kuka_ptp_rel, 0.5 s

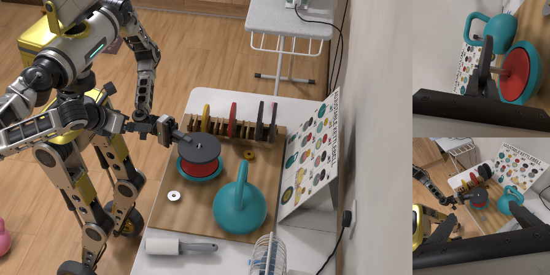R joints 64 90 -42 126 -48 62 -45, 353 -211 1185, 28 75 -60, 96 -24 13, 110. L joints 2 33 -68 106 -85 -57 17, 381 76 860, 98 -20 0, 0 0 -100, 12. Torso joints 457. Base. Camera 998 -1165 2204, -29 66 -69, 91 41 0

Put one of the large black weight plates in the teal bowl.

R: PTP_REL {A1 -0.01, A2 0.03, A3 -0.02, A4 -0.02, A5 0.03, A6 -0.01, A7 -0.05}
L: PTP_REL {A1 0.50, A2 -3.29, A3 -1.54, A4 -10.50, A5 -5.35, A6 -1.67, A7 8.42}
L: GRIP(27.0)
